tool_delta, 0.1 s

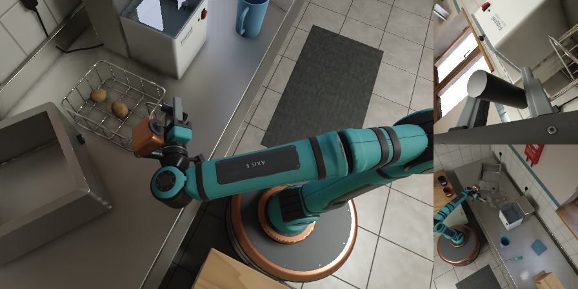R -76 664 395, -7 8 99, -48 87 -10, 36. Camera 1744, 5 92 40, 100 -6 0

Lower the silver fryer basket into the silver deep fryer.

R483469498502498505495
